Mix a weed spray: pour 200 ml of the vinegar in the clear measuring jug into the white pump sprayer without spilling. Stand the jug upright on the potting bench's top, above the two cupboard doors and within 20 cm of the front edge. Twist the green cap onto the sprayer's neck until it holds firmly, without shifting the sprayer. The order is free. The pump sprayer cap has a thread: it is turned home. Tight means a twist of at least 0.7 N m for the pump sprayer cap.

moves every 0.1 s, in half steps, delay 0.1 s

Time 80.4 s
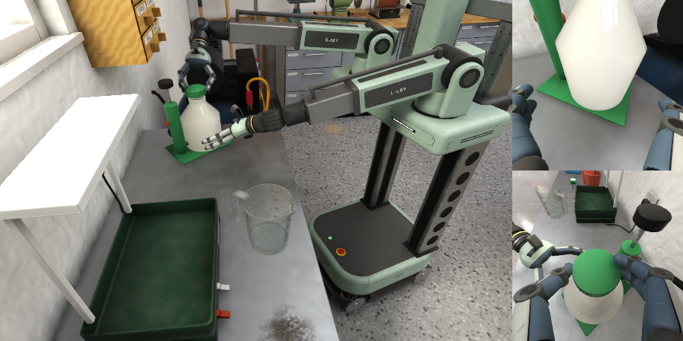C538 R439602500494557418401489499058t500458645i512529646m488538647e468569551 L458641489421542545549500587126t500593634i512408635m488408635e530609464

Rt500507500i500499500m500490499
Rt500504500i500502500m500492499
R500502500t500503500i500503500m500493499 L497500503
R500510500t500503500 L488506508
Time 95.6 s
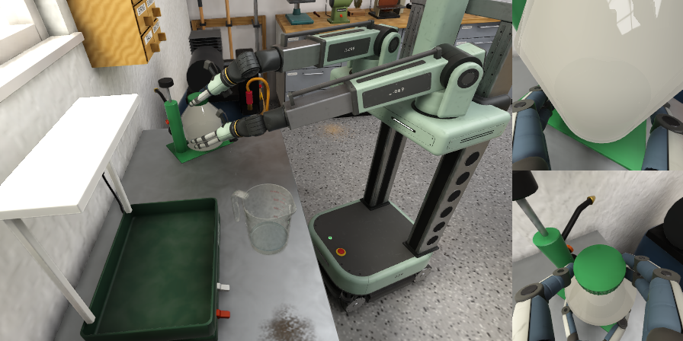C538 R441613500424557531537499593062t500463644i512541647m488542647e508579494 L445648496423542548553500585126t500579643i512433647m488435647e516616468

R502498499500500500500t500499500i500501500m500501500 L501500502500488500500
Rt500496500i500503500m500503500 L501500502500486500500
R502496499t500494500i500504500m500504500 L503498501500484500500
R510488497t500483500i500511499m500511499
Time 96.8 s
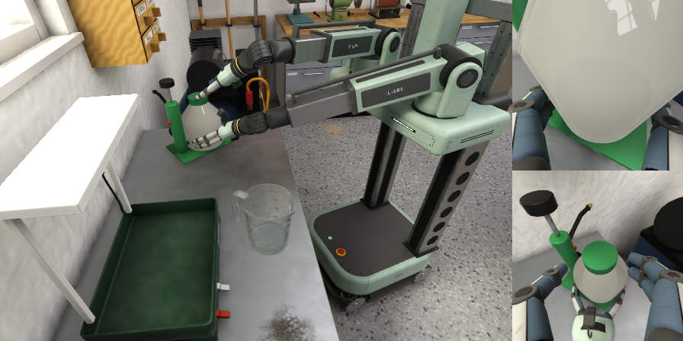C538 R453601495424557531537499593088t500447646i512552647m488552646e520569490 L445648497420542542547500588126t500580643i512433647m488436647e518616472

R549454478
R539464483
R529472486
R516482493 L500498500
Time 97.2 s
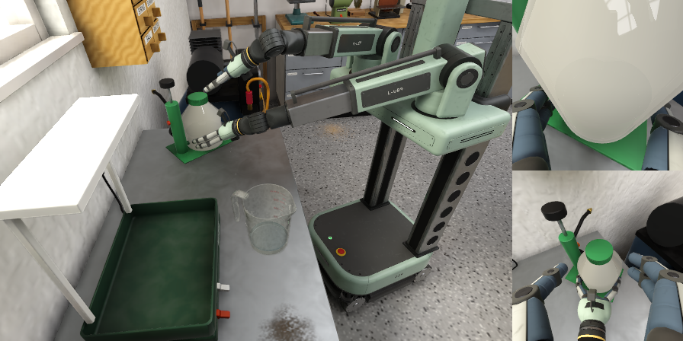C538 R460595492424557531537499593088t500447646i512552647m488552646e525565488 L445648497419542542546500589126t500580643i512433647m488436647e518616472

hold
hold
hold
Lt500478508i500518503
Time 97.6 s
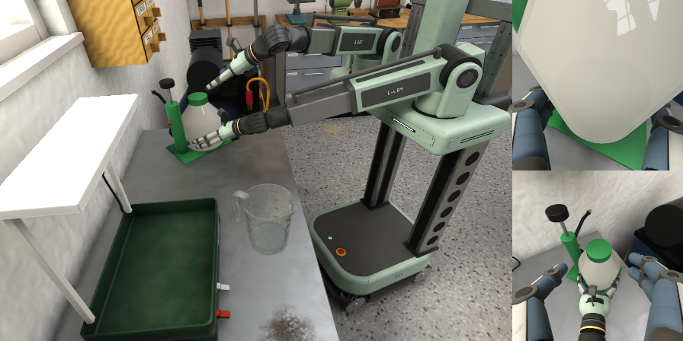C538 R462593491424557531537499593088t500447646i512552647m488552646e527563488 L445648497419542541545500589126t500580643i512433647m488436647e518616472

hold
hold
L500498500
hold
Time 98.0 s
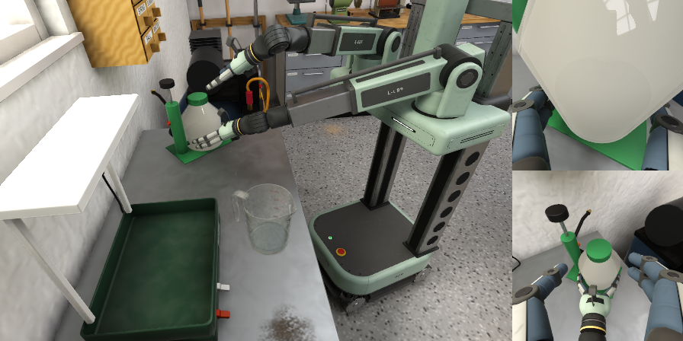C538 R462593491424557531537499593088t500447646i512552647m488552646e527563488 L445648497419542541545500589126t500580643i512433647m488436647e518616472

R501498502
Lt500477508
hold
hold
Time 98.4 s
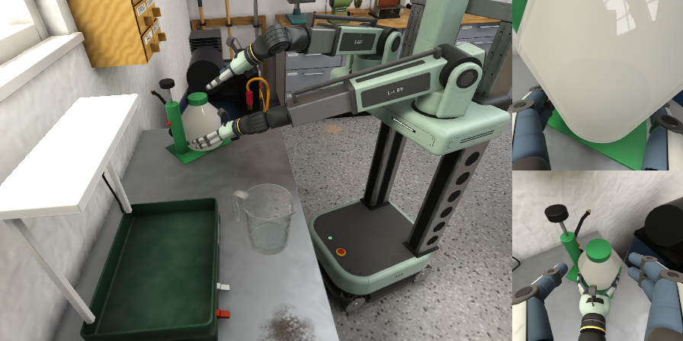C538 R462593491424557531537499593088t500447646i512552647m488552646e527563488 L445648497419542541545500589126t500580643i512433647m488436647e518616472

Lt500483506i500514503m500511502
Lt500495502i500505501m500504501
Lt500501499i500499500m500499500
Lt500503498i500497500m500497500
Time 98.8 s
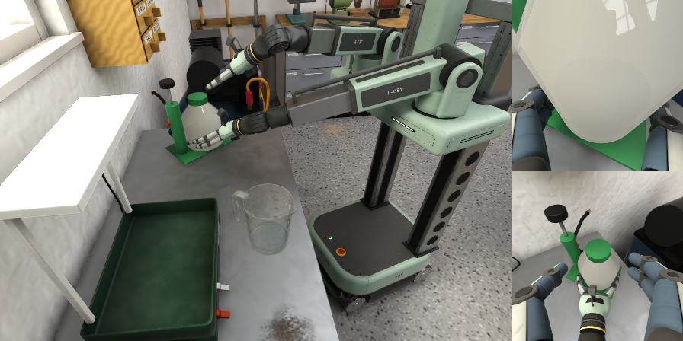C538 R462593491424557531537499593088t500447646i512552647m488552646e527563488 L445648497419542541545500589126t500581643i512432646m488435647e518616472

Lt500505497i500495500m500495500
Lt500514490i500481492m500478491
Lt500516487i500478488m500475487
Lt500509493
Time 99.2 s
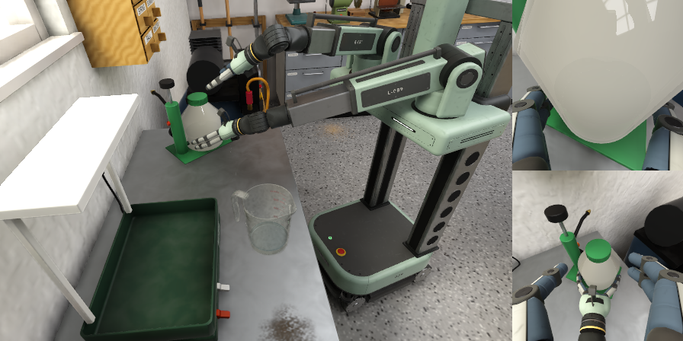C538 R462593491424557531537499593088t500447646i512552647m488552646e527563488 L445648497419542541545500589126t500589637i512421643m488423644e518616472

Lt500502498
hold
hold
hold
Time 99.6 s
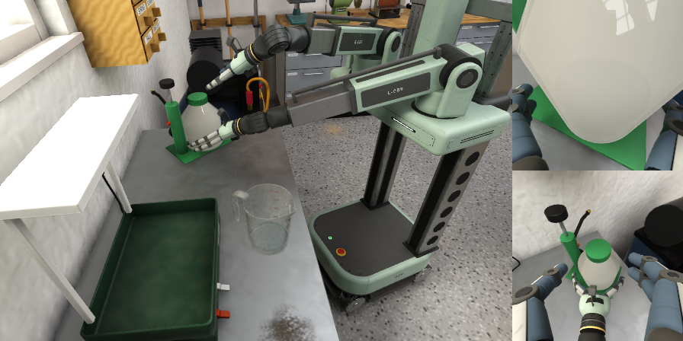C538 R462593491424557531537499593088t500447646i512552647m488552646e527563488 L445648497419542541545500589126t500595632i512407635m488407634e518616472

L502498499
L513490496
L524482490
L540470481
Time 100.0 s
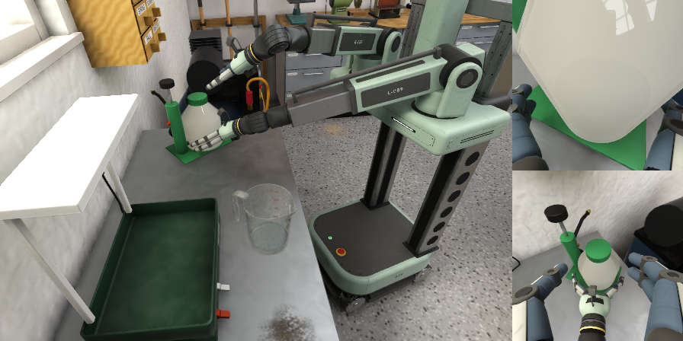C538 R462593491424557531537499593088t500447646i512552647m488552646e527563488 L445648496419542541545500589126t500594632i512407634m488407634e520615472

L553462474
L563454467
L570450464
L569450465
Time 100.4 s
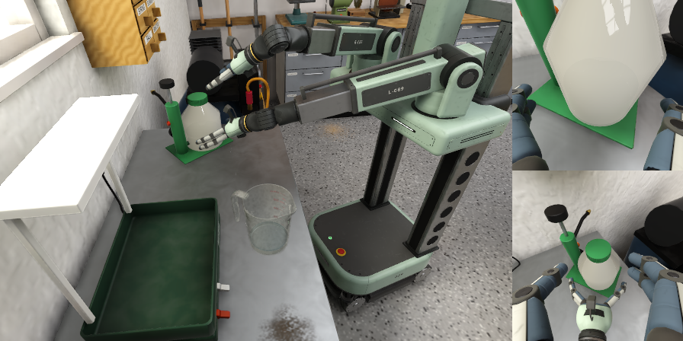C538 R462593491424557531537499593088t500447646i512552647m488552646e527563488 L453642492419542541545500589126t500594633i512407634m488407634e529610468

L563454469
L549462476
L536474482
L522484489
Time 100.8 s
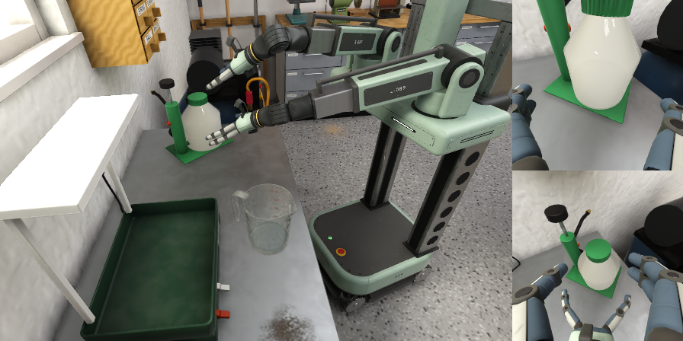C538 R462593491424557531537499593088t500447646i512552647m488552646e527563488 L463635488419542541545500589126t500594633i512407634m488407634e537604465

hold
hold
hold
hold
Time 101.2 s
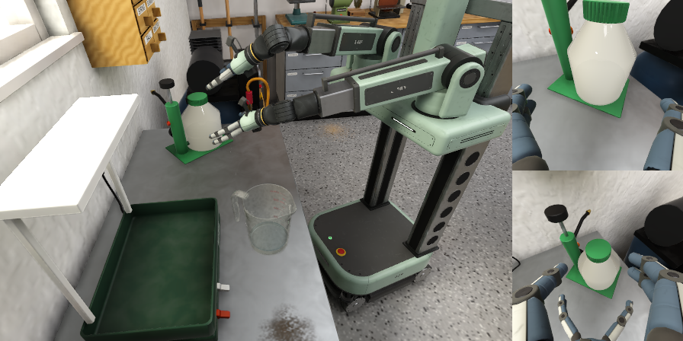C538 R462593491424557531537499593088t500447646i512552647m488552646e527563488 L465634487419542541545500589126t500594633i512407634m488407634e539603464

hold
hold
hold
hold
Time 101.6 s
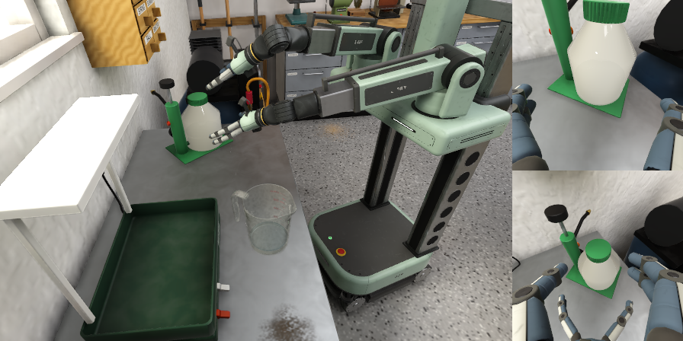C538 R462593491424557531537499593088t500447646i512552647m488552646e527563488 L465634487419542541545500589126t500594633i512407634m488407634e539603464

hold
hold
hold
hold
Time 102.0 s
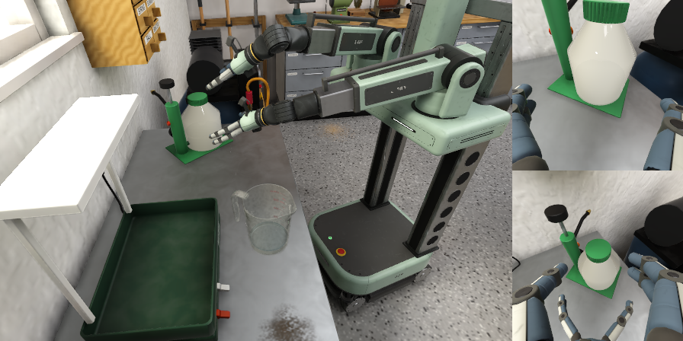C538 R462593491424557531537499593088t500447646i512552647m488552646e527563488 L465634487419542541545500589126t500594633i512407634m488407634e539603464

hold
hold
hold
hold
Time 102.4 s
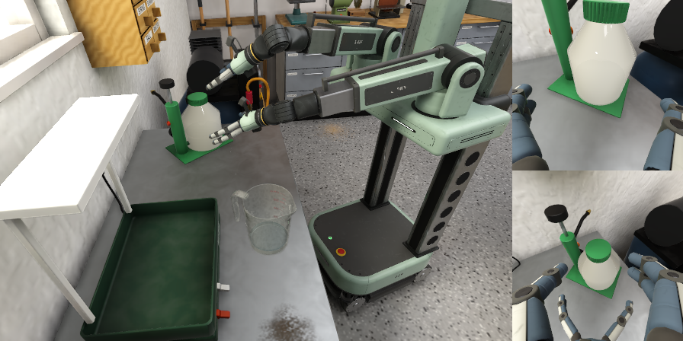C538 R462593491424557531537499593088t500447646i512552647m488552646e527563488 L465634487419542541545500589126t500594633i512407634m488407634e539603464

done
